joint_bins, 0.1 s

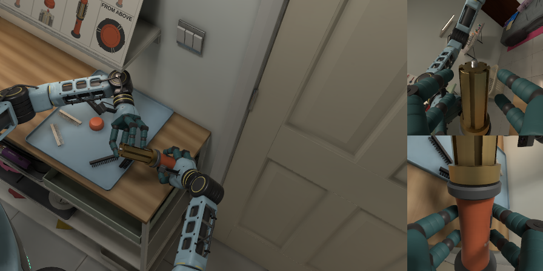R joints 80 20 -79 68 121 -56 -17, 567 78 115, 0 82 -58, 63 45 63, 34, tips 18 -25 130, 19 25 130, -19 24 130, -19 -24 131. L joints 54 46 -46 79 -33 90 134, 468 128 189, -34 -94 -10, -50 27 -82, 53, tips 19 35 131, 19 -34 131, -19 -34 131, -19 35 131. Torso joints 589. Base. Camera 178 -460 1213, 40 42 -81, 84 -53 13

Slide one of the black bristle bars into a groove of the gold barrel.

128 128 128 128 128 128 128 44 128 128 128 128 128 128 128 128 128 128 128 128 131 128 128 121 128 134 127 121 128 128 128 128 128 128 128 128 128 128 128 128 128 128 128 128
